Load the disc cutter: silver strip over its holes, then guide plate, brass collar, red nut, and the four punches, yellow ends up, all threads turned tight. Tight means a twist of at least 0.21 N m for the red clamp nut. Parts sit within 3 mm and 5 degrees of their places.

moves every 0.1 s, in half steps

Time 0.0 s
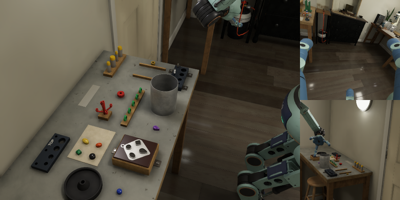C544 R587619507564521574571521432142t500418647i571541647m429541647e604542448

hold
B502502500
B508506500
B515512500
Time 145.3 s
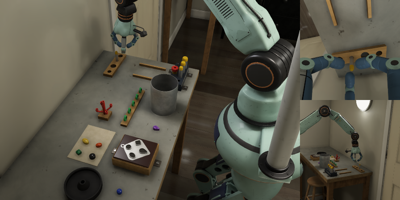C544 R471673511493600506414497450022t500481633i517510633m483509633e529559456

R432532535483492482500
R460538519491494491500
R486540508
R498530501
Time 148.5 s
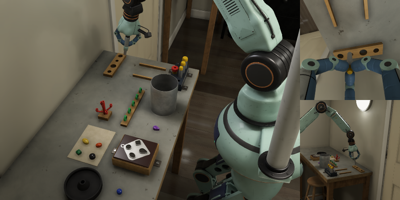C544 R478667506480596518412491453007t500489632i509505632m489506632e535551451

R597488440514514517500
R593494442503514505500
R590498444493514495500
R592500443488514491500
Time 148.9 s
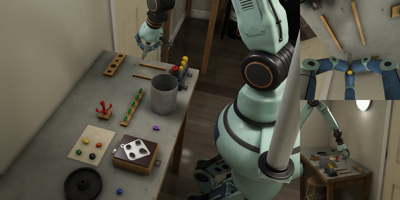C544 R498665493479595521408488462007t500489632i509505632m489506632e547539440

R592500443484516488500
R592500443479516482500
R591502445474514478500
R589508446476512477500
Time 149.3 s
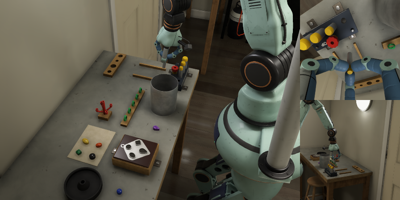C544 R519666481492599508404495474007t500489632i509505632m489506632e555534435

R584514449480510481500
R561524462486506487500
R536532478492504493500
R516530491
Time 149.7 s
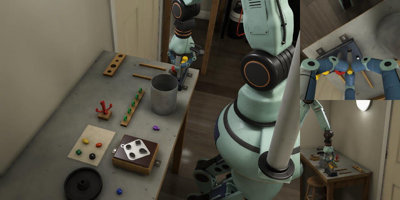C544 R531671473500600500402500478007t500489632i509505632m489506632e556534435

R505520497
hold
hold
hold
R498502501
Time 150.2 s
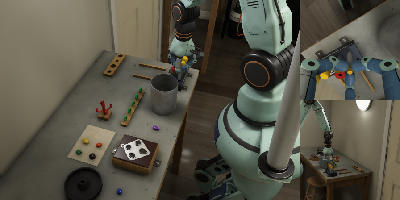C544 R531673473500600500402500478007t500489632i509505632m489506632e554535437

R498506501
R498510501
R498512501
R498512501
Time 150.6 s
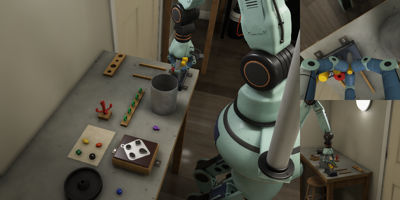C544 R530675473500600500402500478007t500489632i509505632m489506632e553536439

R500510500
R500510500
R500510500
R500510500
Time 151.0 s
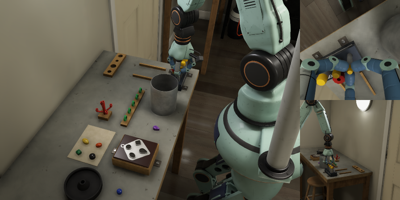C544 R530677474500600500402500478007t500489632i509505632m489506632e552537441

R500510500
R500506500
R500500500
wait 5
Rt500507495i489494492
Rt500503498i495497497m505497497
Rt500499500i500500501m500500501
Rt500498500i502501500m498501500
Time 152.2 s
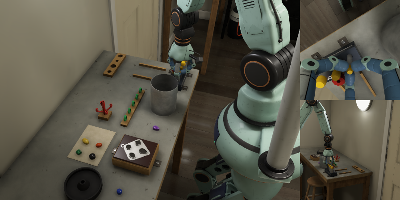C544 R530678474500600500402500478008t500488632i510506632m489506632e551538441

Rt500496500i504502500m496502500
Rt500488500i511507500m490506500
Rt500478502i522513504m479513506
Rt500479507i520512507m482511507
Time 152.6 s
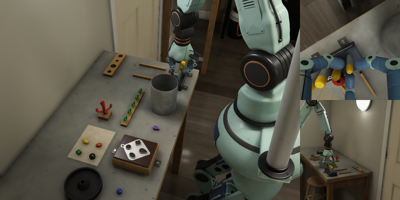C544 R530678474500600500402500478030t500476633i519511633m480511633e551538441

Rt500486507i514508506m487508506
hold
hold
hold
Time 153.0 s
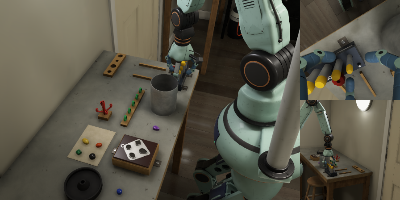C544 R530678474500600500402500478060t500463640i533519639m467519639e551538441

Rt500498501
Rt500499500
hold
R500490500
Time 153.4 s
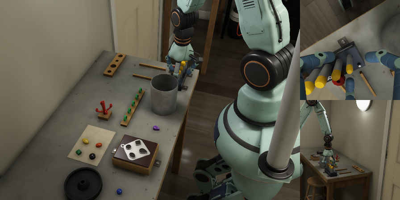C544 R530678474500600500402500478061t500462640i533519639m467519639e551538441

R500474500
R500460500503500501500
R502450499504500503500
R501436497509500509500
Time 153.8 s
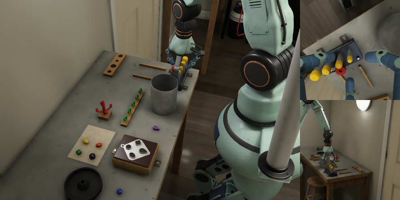C544 R530669474499600502402499478061t500462640i533519639m467519639e556534435

R501418497521500518500
R503410496523500521500
R504408498519500517500
R502430499511500508500
